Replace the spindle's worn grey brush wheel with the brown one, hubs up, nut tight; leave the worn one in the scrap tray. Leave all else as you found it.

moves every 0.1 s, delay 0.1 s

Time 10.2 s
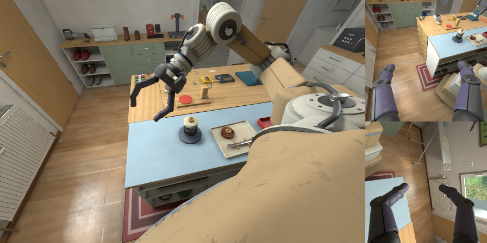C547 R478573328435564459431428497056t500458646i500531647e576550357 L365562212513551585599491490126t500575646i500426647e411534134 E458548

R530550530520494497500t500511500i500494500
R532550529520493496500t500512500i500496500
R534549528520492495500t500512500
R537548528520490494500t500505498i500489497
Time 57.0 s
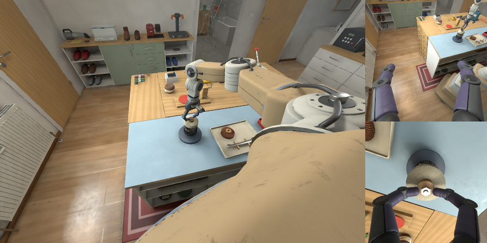C547 R517645389499600500404500472023t500479630i500520631e552558359 L365562212513551585599491490126t500575646i500426647e411534134 E458548

R498504504499556499500e504495500
R499504504499557500500e506497501
R499504505499556500500e506498500
R499504505499556500500e504498501
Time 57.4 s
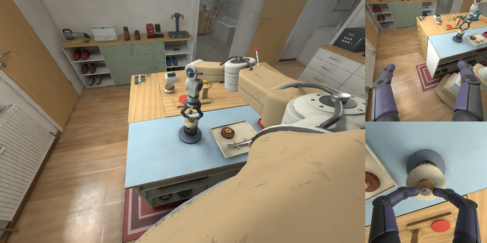C547 R517645389500600500409500541023t500479630i500520631e552558359 L365562212513551585599491490126t500575646i500426647e411534134 E458548

R498503504499556500500e505498501
R498503504499557500500e505497501
R499504504499556500500e504498502
R498504504499552500500
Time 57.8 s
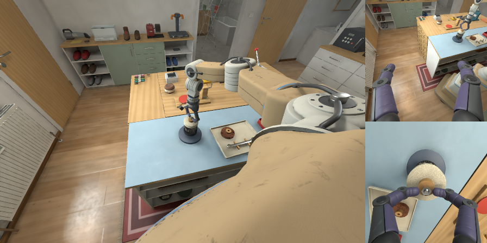C547 R517645389500600500467500594023t500479630i500520631e552558359 L365562212513551585599491490126t500575646i500426647e411534134 E458548

R498504505499534500500
R499504505
hold
hold
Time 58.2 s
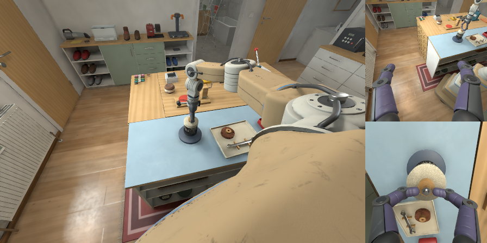C547 R517645389499600500497500600023t500479630i500520631e552559358 L365562212513551585599491490126t500575646i500426647e411534134 E458548

Rt500505500i500495500
hold
Rt500505500i500495500
Rt500503500
Rt500498500i500499499
